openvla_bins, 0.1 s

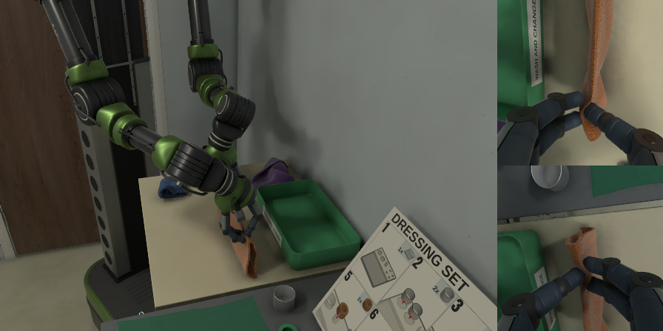R -7 158 967, 20 81 55, -94 31 -12, 0, tips 0 -5 144, 12 11 146, -12 12 145. L -52 69 1113, 20 81 55, -94 31 -12, 0, tips 0 11 144, 12 -5 146, -12 -4 145. Base. Camera 1564, 2 -86 -50

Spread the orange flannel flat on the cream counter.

116 136 129 131 134 118 0 128 128 128 128 128 128 128 128 128 116 136 129 131 133 118 0 128 128 128 128 128 128 128 128 128 128 128 128
